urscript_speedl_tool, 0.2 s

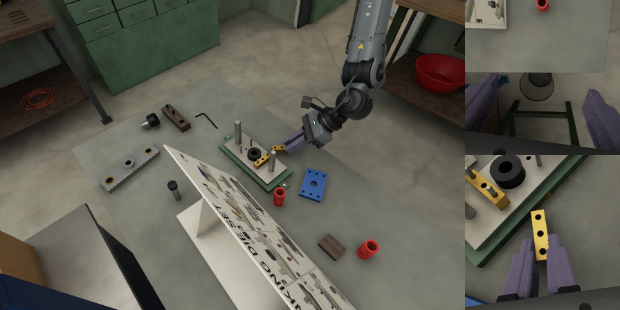R 142 597 486, -67 74 -1, -1 0 100, 15. L 380 320 87, -15 99 5, 87 11 48, 94. Base. Camera 627, -4 79 61, 100 5 0

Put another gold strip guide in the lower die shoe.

speedl(in_tool([0.143, 0.010, -0.056, 0.38, -0.10, -0.43]), a=5) # right
rq_move(254) # right
speedl(in_tool([0.000, 0.000, 0.000, 0.00, 0.00, 0.00]), a=5) # left
rq_move(0) # left
set_base([0.000, 0.000, 0.00])
